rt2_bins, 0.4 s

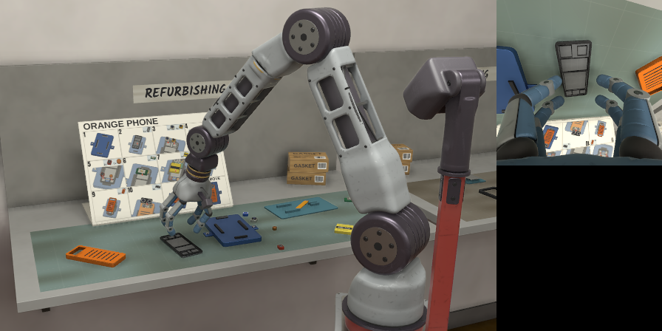R 806 -246 63, 31 -15 -94, 74 66 13, 52, tips 18 -34 147, 18 34 147, -18 34 147, -18 -33 147. Base. Camera 437 1169 661, 14 -95 -29, -99 -14 1

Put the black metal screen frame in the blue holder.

0 132 122 114 151 173 130 152 128 128 128 128 128 128 128 128 128 128 128 128 128 128 128
